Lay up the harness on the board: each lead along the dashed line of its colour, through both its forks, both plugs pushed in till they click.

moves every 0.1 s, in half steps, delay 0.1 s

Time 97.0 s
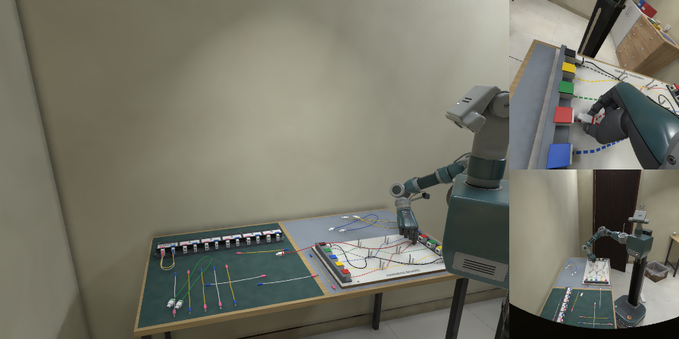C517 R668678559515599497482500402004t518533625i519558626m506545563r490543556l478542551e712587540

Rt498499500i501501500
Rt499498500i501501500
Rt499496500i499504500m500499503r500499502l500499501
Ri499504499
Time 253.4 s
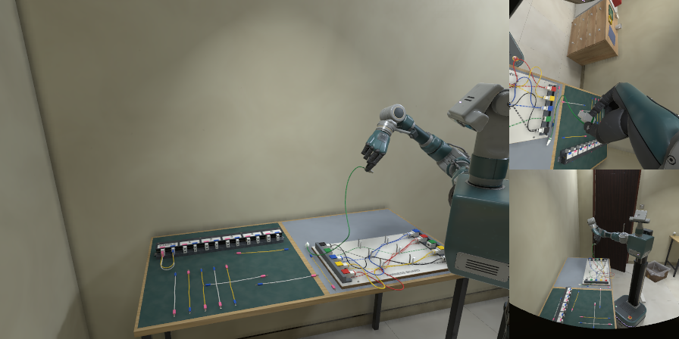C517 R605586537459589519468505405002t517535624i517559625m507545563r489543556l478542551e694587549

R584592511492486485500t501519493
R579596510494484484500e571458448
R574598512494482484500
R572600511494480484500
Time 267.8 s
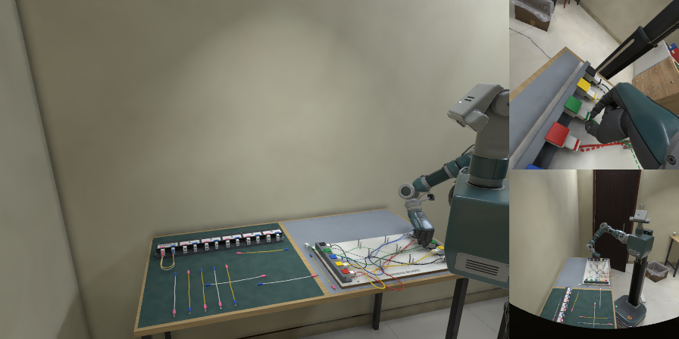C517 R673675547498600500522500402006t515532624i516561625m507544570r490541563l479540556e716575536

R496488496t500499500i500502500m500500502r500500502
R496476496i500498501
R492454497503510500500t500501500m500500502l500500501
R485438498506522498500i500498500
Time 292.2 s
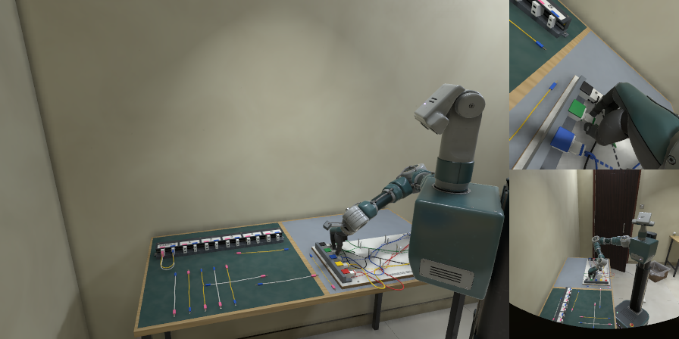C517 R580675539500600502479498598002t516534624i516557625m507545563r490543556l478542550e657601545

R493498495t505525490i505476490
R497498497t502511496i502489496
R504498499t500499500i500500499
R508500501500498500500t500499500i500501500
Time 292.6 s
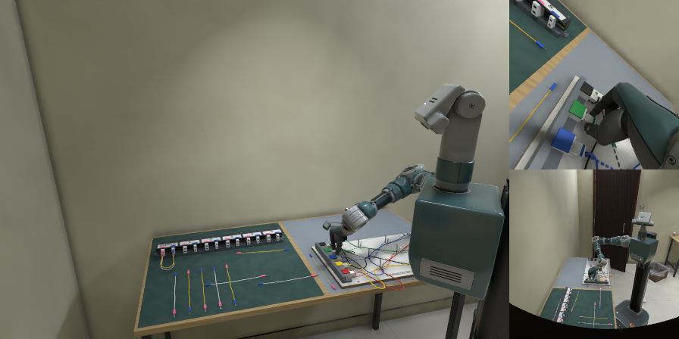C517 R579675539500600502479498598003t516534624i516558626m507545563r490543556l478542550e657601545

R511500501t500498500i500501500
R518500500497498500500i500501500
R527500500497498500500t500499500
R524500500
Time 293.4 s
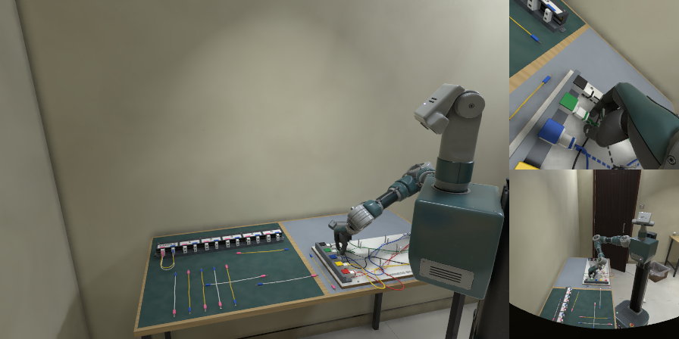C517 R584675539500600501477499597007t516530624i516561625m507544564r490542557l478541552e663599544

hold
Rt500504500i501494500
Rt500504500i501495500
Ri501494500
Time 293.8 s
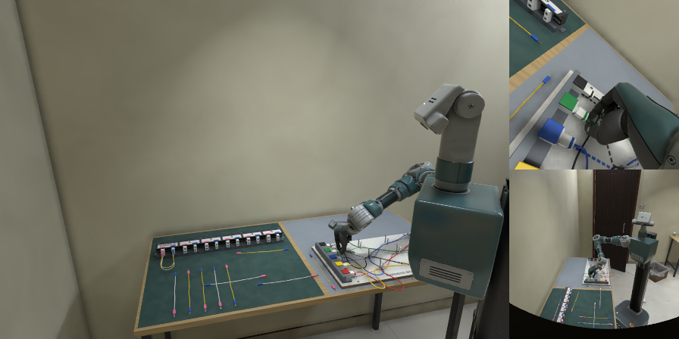C517 R584675539500600501477499597001t515534624i516556626m506543574r490540566l479539559e663599544

Rt500504500i501494499
Rt500504500i501494498
Rt500505500
Rt500506500
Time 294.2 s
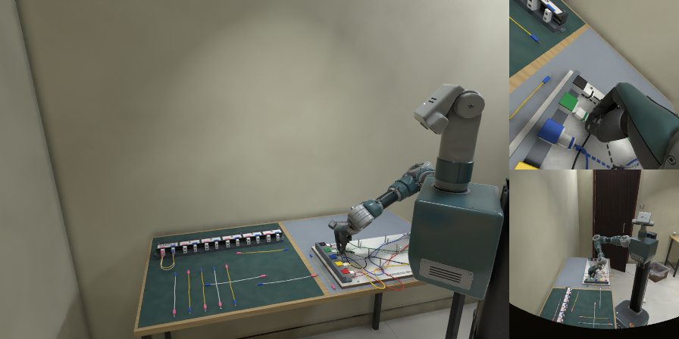C517 R584675539500600501477499597000t515537625i517552626m506543574r490540566l479539560e663599544

hold
Rt501508497i501492497
Rt502518492i503480492m500500497r500500497l500500498
Rt503527487i505471486l501500497
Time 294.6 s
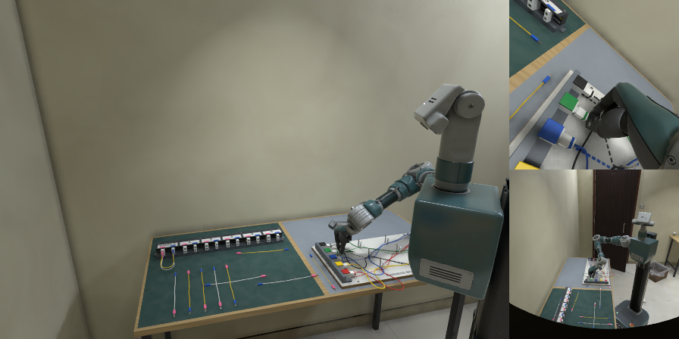C517 R584675539500600501477499597000t515540625i517554626m506543574r490540566l479539560e663599544

Rt503529486i505470485m501500497r500500497
Rm501500497r500500497l501501497
R497500497m500500497r500500497
Rm500500497r500500497l500500498
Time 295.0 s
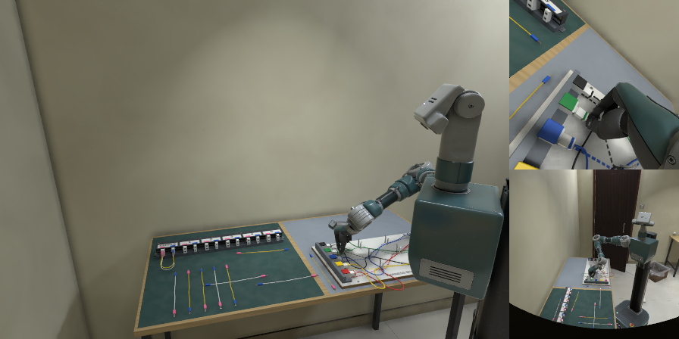C517 R584675539500600501477499597000t516541624i517551625m507544570r490540562l479539556e663599544

R496498496m500500497r500500497l500500498
R492496494m500500497l500500498
R485496492m500500497r500501498l500501498
R482494492m500500497r500501498l500501498
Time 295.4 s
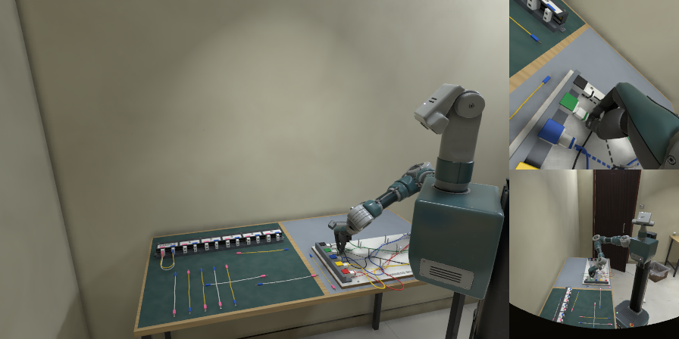C517 R584675539500600501478499597000t516541624i517551625m506544566r490540559l479540553e662599544

R479492492m500501498
R478492490499498501500r500501499l500501499
R477494489m500501499
R477494489i506472485r499501499
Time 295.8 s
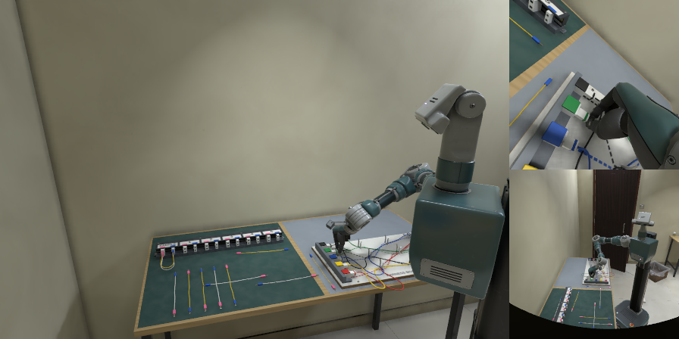C517 R583674539501600501478500598000t516541624i517551625m506544563r490541557l478541551e660600545

Rr499501499
Rr500502499
hold
Rr500501500
R478494490
R477494489
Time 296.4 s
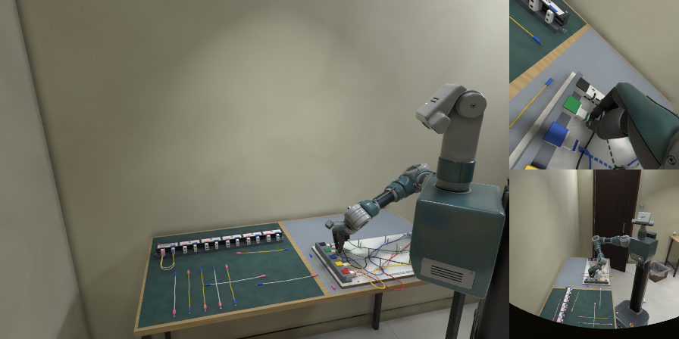C517 R582674539502600500478500598000t515542624i517551626m506545563r490543556l478542551e659600545

R474494489
R472494487
R474494489t503526488i505473486
R484496491t502514493i503485492m500499503r500498502l500499501
R495498494t501496499i500503499m500499506r500496505l501497504
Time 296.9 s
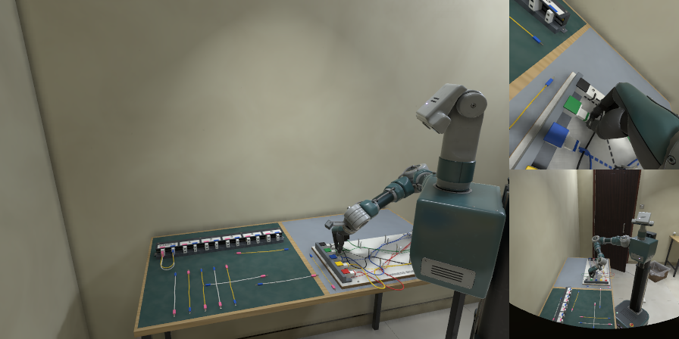C517 R582674539502600501479500598000t515542624i516552626m506545563r490543556l478542551e658601545

R499500496t500486501i499514500m500498508r500499506l500499505
R501500499t500484501i498515500m500500504r500499505l500499504
Rt500487501i499513500m500500502
R497496503t500496500i499512500m500500502r500500502l501500502
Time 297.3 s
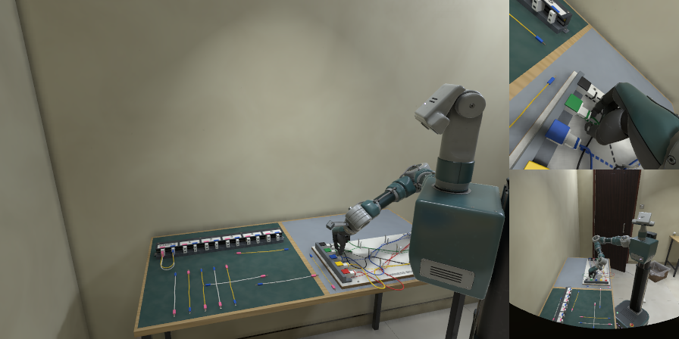C517 R582675538501600500477500597006t515531624i516560625m507543570r490541562l478540556e660600545

R496486504i499511501m500500502r500500502
R496468504i499512501m500500502r500500502l501500502
R497442505i499512502m500500502r500500502
R499416508503500503500l500500501
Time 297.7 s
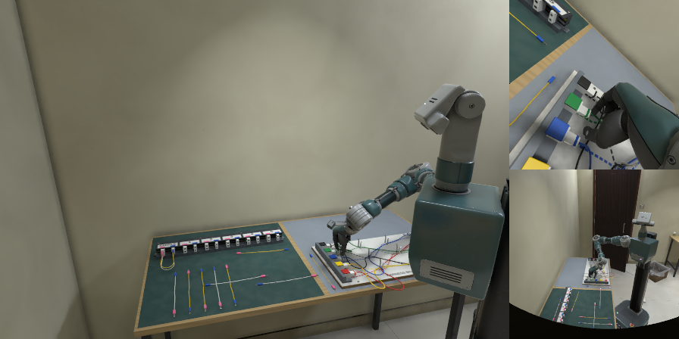C517 R583674537501600499476501597012t515527624i516564624m507543573r490540565l479539558e661599544

R517406507496494501500i499501501l500500501
R539412511486484499500i500494500
R567426521473474500500i500493499
R588438527465464499500
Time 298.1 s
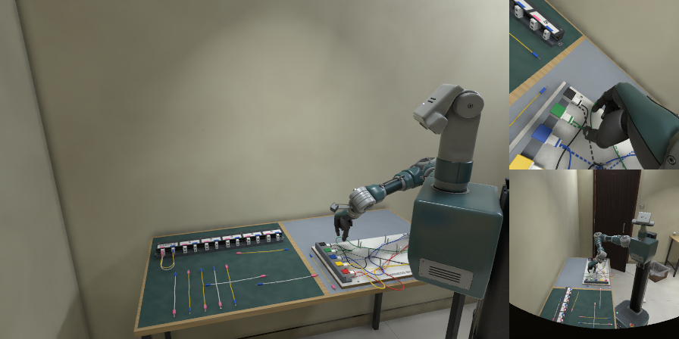C517 R586657540500600496472504596015t515527624i515571626m507543574r490540566l479539559e671591542

R597446531463460498500e631452410
R599448533465460496500i500499500e601474415
R597450531471460494500e577482427
R599452530478460493500e558486438
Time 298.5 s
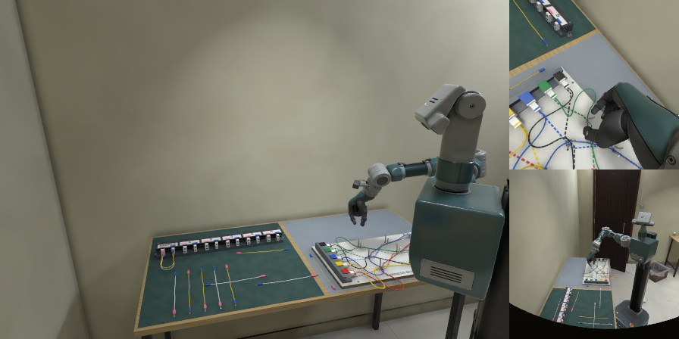C517 R605645545506596473450526582013t515527624i515567625m507543574r490540566l479539560e697581525

R599454527486462491500
R599454527493464493500
R596458524499468493500
R587462522500472494500
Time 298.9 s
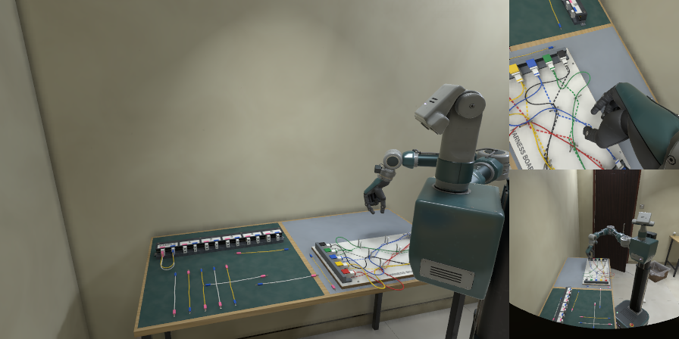C517 R626636551519592466433538564013t515527624i515567625m507543574r490540566l479539560e706579514

R564472515500478494500
R539482511500486497500
R517494504500492497500
R503498500
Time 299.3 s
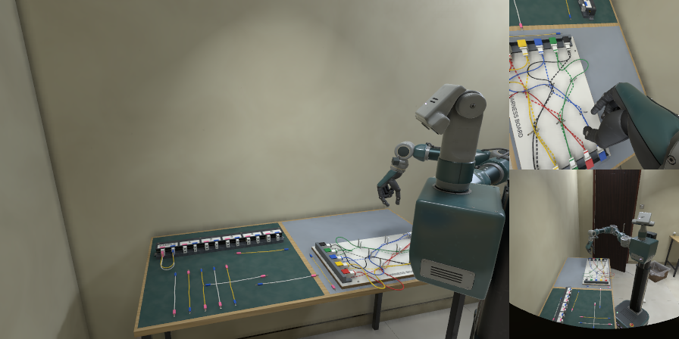C517 R640630555527591470425539553013t515527624i515567625m507543574r490540566l479539560e711578507

hold
hold
hold
hold
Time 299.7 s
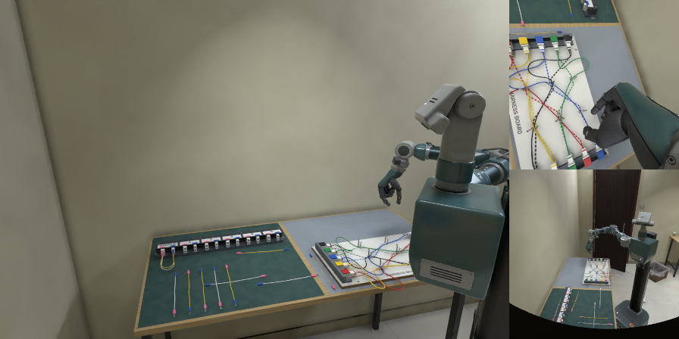C517 R641630555528591470424540552013t515527624i515567625m507543574r490540566l479539560e711577507

hold
R496500498
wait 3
R498504494501498501500t500503500i500497500
R494508490503494503500t500504500i500496500
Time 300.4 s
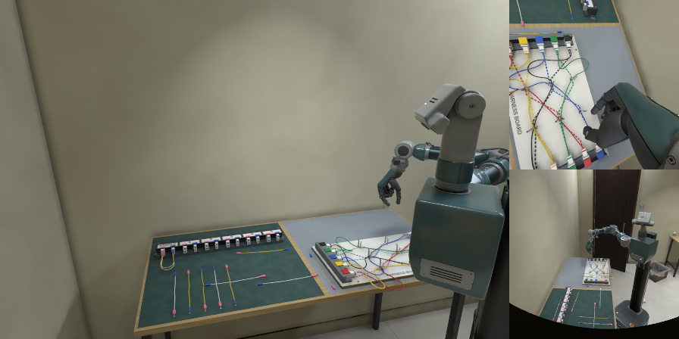C517 R640630556528591470424540552013t515527624i515567625m507543574r490540566l479539560e710577508

R487514479504488504500t500504500i500496500
R482520471505480506500t500504500i501496500
R477528462508474509500t500504500i501496500
R474536456509468513500t500504500i501496500e512514481
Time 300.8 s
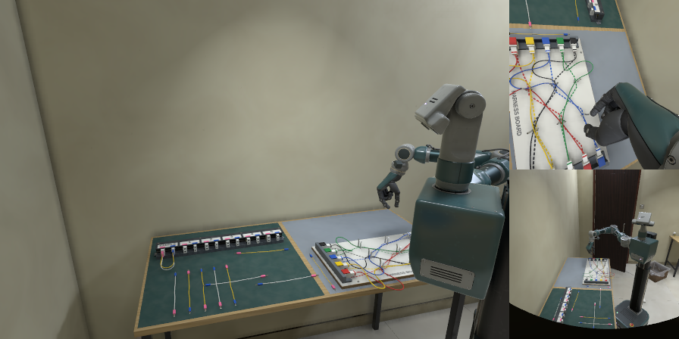C517 R638633552527593474419537546006t515532624i515562625m507543574r490540566l479539560e711578506

R470540451509466516500t500504500i500496500e514518480
R469542450509464516500t500504500i500496500
R469542450507462517500t500504500i500496500
R469542450507462517500t499504500i500496500
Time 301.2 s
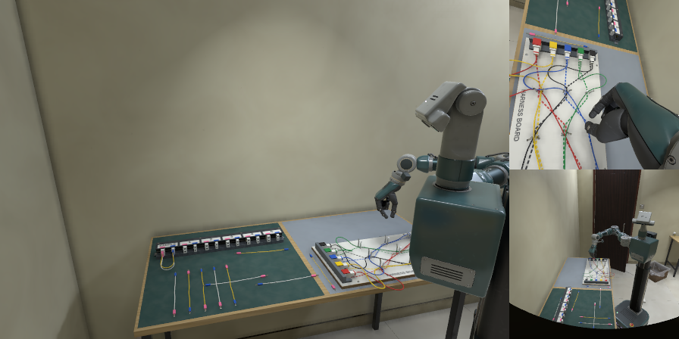C517 R633640544523596486407526528000t515537624i516557625m507543574r490540566l479539560e713580503

R468540451505464517500t500504500i501495500
R470542451505464517500t500504500i501495500
R470542454503464519500t501504499i501495499e500518500
R471542456502466517500t501510497i502490497m500500497r500500497l500500498
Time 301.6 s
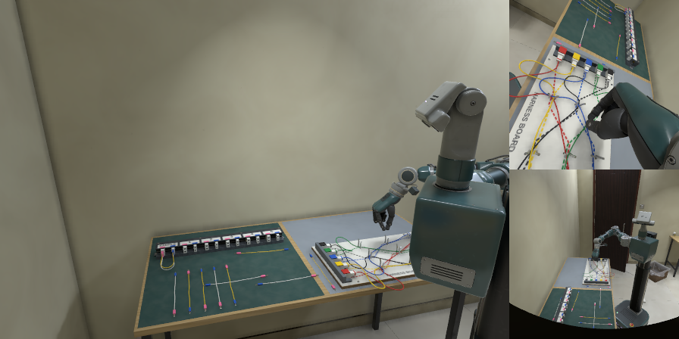C517 R626649535514599495401514503000t515540625i517553626m507543574r490540566l479539560e714582501

R475542460500470516500t500506498i500495498
R478542466501476513500i500495498m500500497r500500497l501500497
R483544472501482510500t500505499m500500497r500500497
R487546479501486507500t500503499i500501500m500500499r500500499l500500499
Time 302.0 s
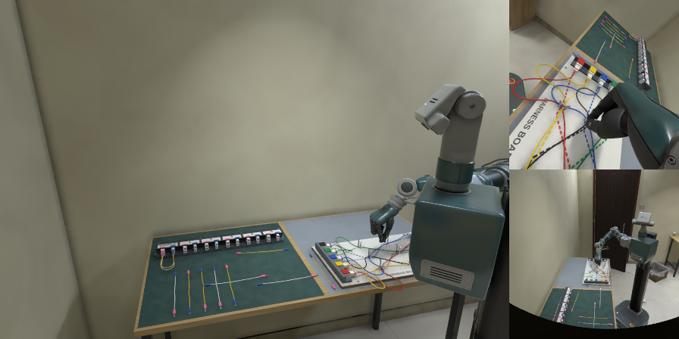C517 R621657528504600498401504483000t515541625i517551625m507543571r490540563l478539558e713584503

R492546485501490504500t500503499m500500502r500500502l500500501
R494546490503496503500m500500503r500500503l500500502
R496542493m500500503r500500503l500500502e491508516
R496538496503500500500l500500502
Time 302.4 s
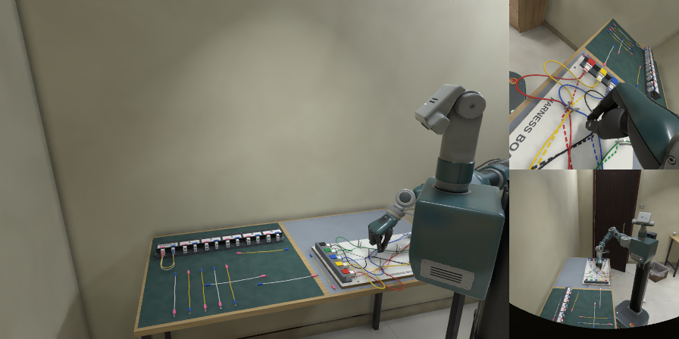C517 R619666524500600499403500474000t514539625i517550625m507543571r490540563l479539557e711585508

R497532497m500500502
R497526497
R497522497t500503499
R497518497
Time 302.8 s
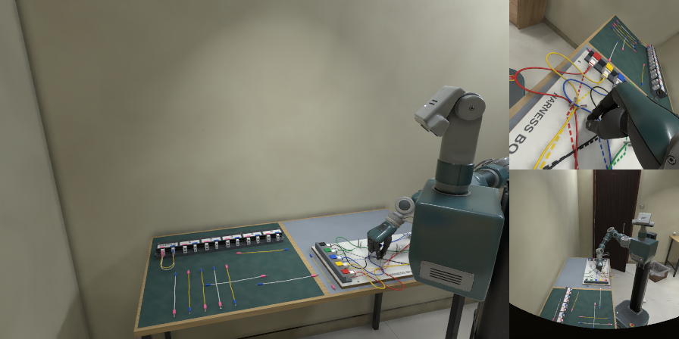C517 R618674524500600501403500474000t514539625i517550625m507543574r490540565l479539559e709586511

R493512495
R489506494
R486502494
R486500494
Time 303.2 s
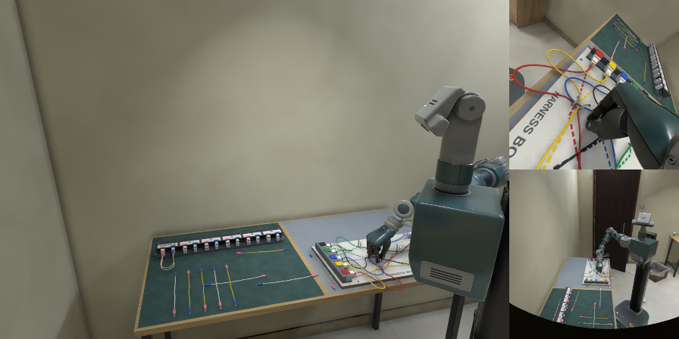C517 R617677523499600501403500474000t514539625i517550625m507543574r490540566l479539559e707586513

R485500492
R485500492
R485500492
R485500492t501513497i502492497m500500497r500500498l500500498
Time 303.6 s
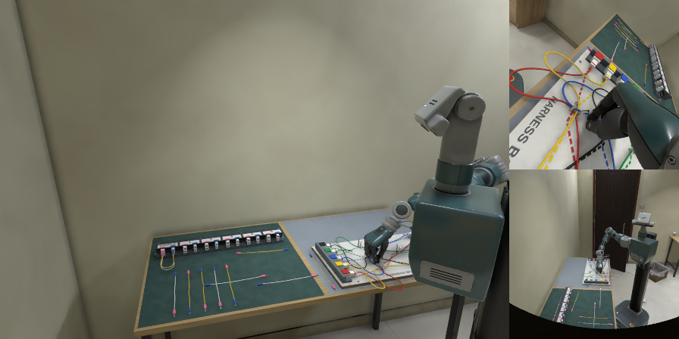C517 R615677522500600501403500474000t514538625i517550625m507543574r490540566l479539559e705586516

R486500494t501517495i502488495r500500497l501500497
R489500494t502517495m500500497r500500497
R493500495t502517495m500500497r500500497l501501497
Rt503517495m500500497r500500497
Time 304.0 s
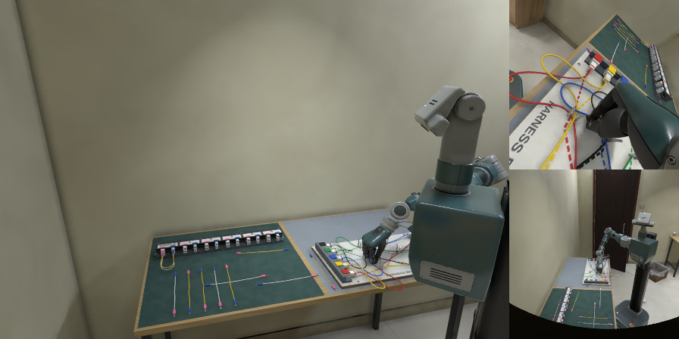C517 R612677521500600501403500474000t513539625i517548624m507543572r490540563l479539557e704586518

Rt503516495i503487495m500500497r500500497l500500498
Rm500500497r500500497l500500498
Ri501486494m500500497l500500498
Rm500500497r500501498l500501498
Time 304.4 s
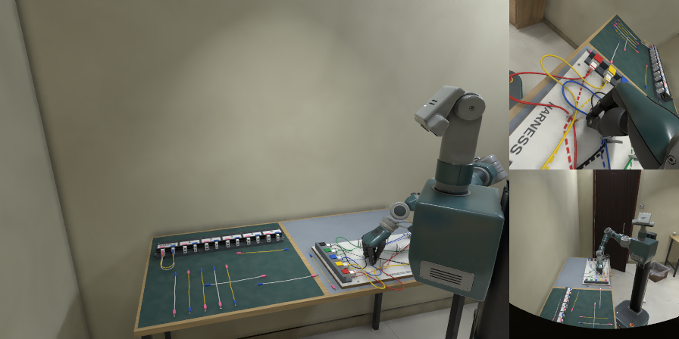C517 R612677521499600501403500474000t514543625i520551626m507543568r490540560l479540554e703586518

Rm500500497
Rm500501498r499501499l500501499
Rr499501499l500501499
Rm500501499
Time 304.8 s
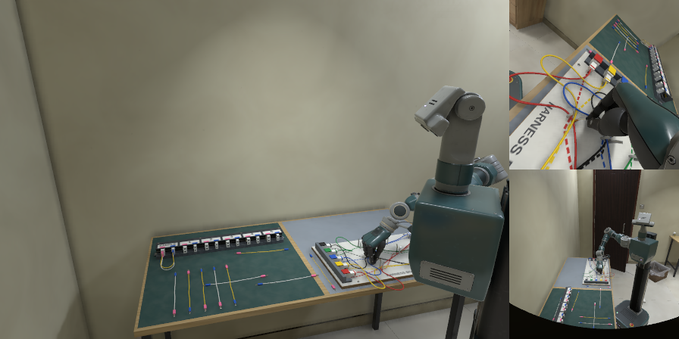C517 R612677521499600501403500474000t513543625i517551625m507544563r490541557l478542551e703586518

Rr500501499
Rr500502499
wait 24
R499490499
R500476500i502486495
R503450500t503505498i501495498m500500502r500499502l500499501e523504466
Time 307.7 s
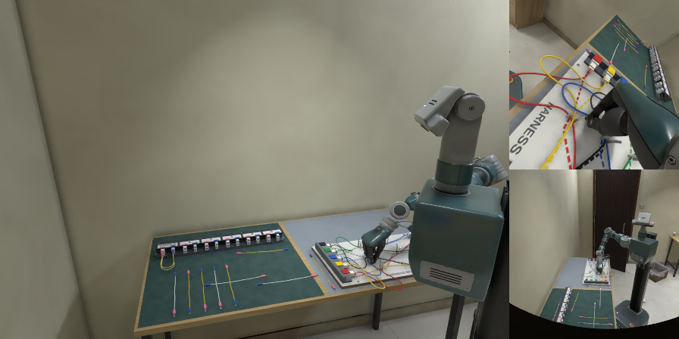C517 R612677521499600501403500474000t513543625i517551625m507545563r490543556l478542551e704586518

R505428506t502487501i499512501m500499506r500499504l500499503e534502457
R506410516501504499500t502476499i498524500m500497509r500497507l501497506e535502453
R507402529504510496500t502478499i498526500m500499508r500498507l501498507e525498462
R503402548509518492500m499501505r500499505e514500477
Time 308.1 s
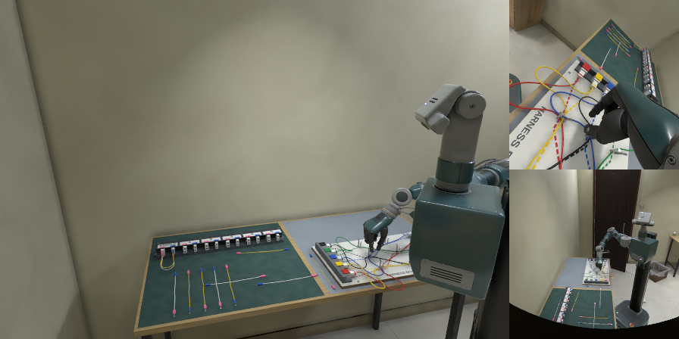C517 R613664523500600501403500475006t514531625i516561628m507543569r490541560l478540554e709586510

R499410568512528487500m500501502e500502500
R495418579514534482500m500500501r500500502
R494426578514534482500r500500501
R493444562511528488500
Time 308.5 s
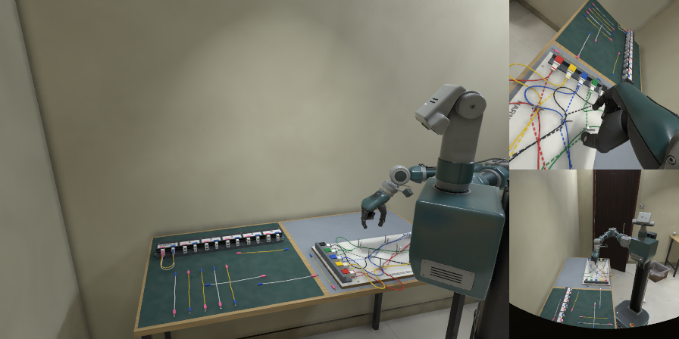C517 R614643538510599509401511496028t515517624i515577625m506543574r490540566l479539559e710586509

R495462539508518491500
R497482518503508495500
hold
hold
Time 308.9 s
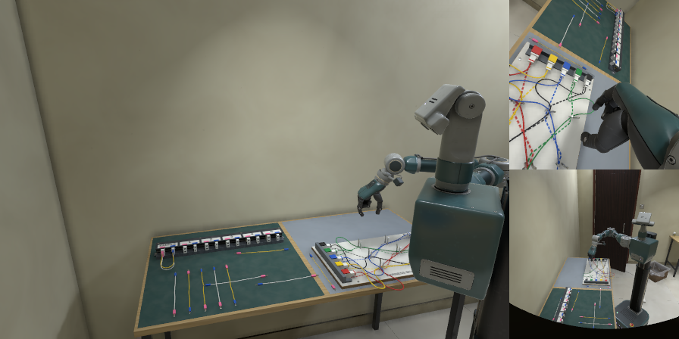C517 R614636546517598511402516508028t515517624i515577625m506543574r490540566l479539559e707585514

hold
hold
hold
hold
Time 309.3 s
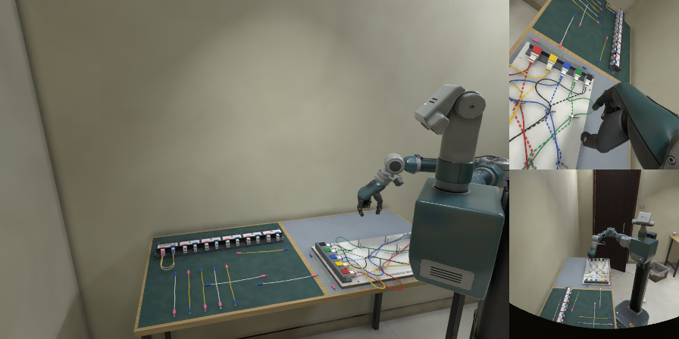C517 R614636546517598511402516508028t515517624i515577625m506543574r490540566l479539559e707585514

hold
hold
hold
hold
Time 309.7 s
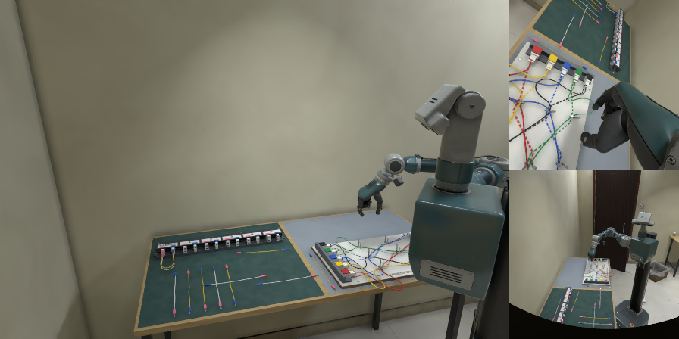C517 R614636546517598511402516508028t515517624i515577625m506543574r490540566l479539559e707585514

done
